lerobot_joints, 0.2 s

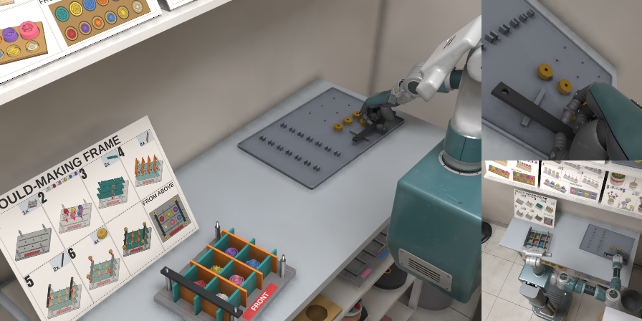R joints 74 93 -92 100 77 -36 16, 470 -484 21, 0 -1 -100, 100 -5 0, 4, tips 18 33 106, 19 60 108, 7 44 66, -10 40 59, -21 40 54. Torso joints 669. Base. Camera -220 868 1034, 53 -59 -61, -75 -66 -1
{"j1.pos": 74.1, "j2.pos": 93.3, "j3.pos": -92.1, "j4.pos": 100.0, "j5.pos": 76.9, "j6.pos": -36.1, "j7.pos": 16.2, "grip.pos": 4, "thumb_x.pos": 17.6, "thumb_y.pos": 32.7, "thumb_z.pos": 106.3, "index_x.pos": 18.5, "index_y.pos": 59.6, "index_z.pos": 108.2, "middle_x.pos": 6.6, "middle_y.pos": 43.6, "middle_z.pos": 65.8, "ring_x.pos": -9.5, "ring_y.pos": 40.5, "ring_z.pos": 59.0, "little_x.pos": -21.1, "little_y.pos": 39.8, "little_z.pos": 53.6, "t1.pos": 668.6, "forward.pos": 0.0, "left.pos": 0.0, "turn_left.pos": 0.0}

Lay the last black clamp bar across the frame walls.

{"j1.pos": 74.6, "j2.pos": 93.8, "j3.pos": -91.1, "j4.pos": 100.5, "j5.pos": 77.7, "j6.pos": -37.8, "j7.pos": 15.5, "grip.pos": 0, "thumb_x.pos": 17.7, "thumb_y.pos": 34.7, "thumb_z.pos": 105.1, "index_x.pos": 19.2, "index_y.pos": 55.8, "index_z.pos": 106.4, "middle_x.pos": 6.6, "middle_y.pos": 44.6, "middle_z.pos": 64.8, "ring_x.pos": -9.6, "ring_y.pos": 41.4, "ring_z.pos": 58.4, "little_x.pos": -20.8, "little_y.pos": 40.0, "little_z.pos": 52.9, "t1.pos": 668.6, "forward.pos": -0.2, "left.pos": -0.2, "turn_left.pos": 0.0}
